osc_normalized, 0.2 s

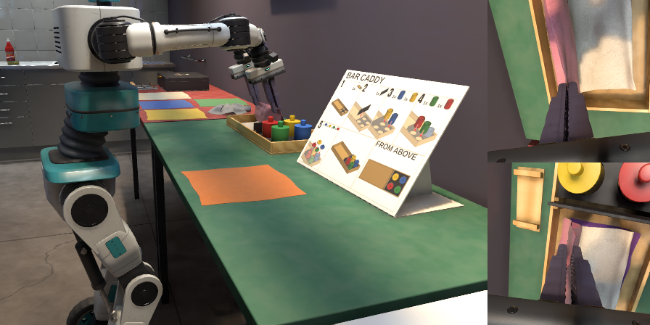R 638 -49 102, 33 -4 -94, -93 14 -34, 7. L 663 137 99, 32 -6 -95, -94 13 -32, 2. Base. Camera -180 -1364 361, 44 85 -29, 89 -46 1

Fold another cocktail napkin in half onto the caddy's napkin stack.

[-0.060, 0.012, -0.033, 0.000, 0.000, 0.000, 0.88, -0.064, 0.012, -0.034, 0.004, -0.016, 0.002, 1.00, 0.000, 0.000, 0.000]
